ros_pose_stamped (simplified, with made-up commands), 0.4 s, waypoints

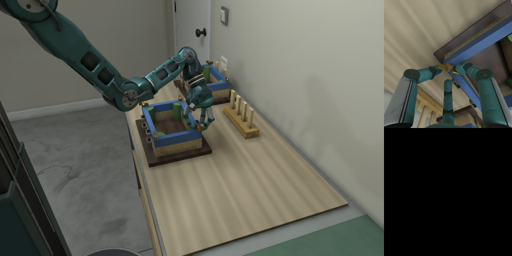R 507 126 131, 0 -1 -100, -41 91 -1, 32, tips 0 -23 153, 23 13 153, -20 12 152. Base. Camera 202 -697 709, 26 79 -56, 95 -32 -2
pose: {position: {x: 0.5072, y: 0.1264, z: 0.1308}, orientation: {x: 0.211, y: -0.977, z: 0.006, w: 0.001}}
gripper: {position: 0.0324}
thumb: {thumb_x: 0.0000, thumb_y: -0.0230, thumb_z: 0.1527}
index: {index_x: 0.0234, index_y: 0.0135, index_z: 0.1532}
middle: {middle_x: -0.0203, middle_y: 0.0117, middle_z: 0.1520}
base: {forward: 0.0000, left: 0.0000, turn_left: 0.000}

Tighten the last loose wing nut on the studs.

pose: {position: {x: 0.5054, y: 0.1262, z: 0.1308}, orientation: {x: 0.185, y: -0.983, z: 0.003, w: 0.002}}
gripper: {position: 0.0175}
thumb: {thumb_x: 0.0000, thumb_y: -0.0246, thumb_z: 0.1531}
index: {index_x: 0.0120, index_y: 0.0071, index_z: 0.1493}
middle: {middle_x: -0.0205, middle_y: 0.0122, middle_z: 0.1522}
base: {forward: 0.0001, left: 0.0000, turn_left: 0.000}
